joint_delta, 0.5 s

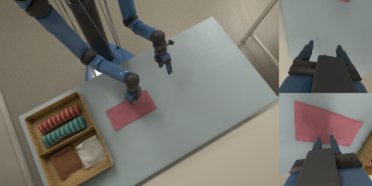R joints -27 28 81 -12 -103 -1, 576 -12 78, 18 -14 -97, 40 -89 20, 31. L joints 6 1 124 3 -97 -88, 507 250 130, 47 0 -88, -88 -12 -47, 79. Torso joints 672. Base. Camera 932 -107 1318, -29 12 -95, 49 87 -4

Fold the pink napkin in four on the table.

R471615272565561727500 L586536486533451451513 B500500500
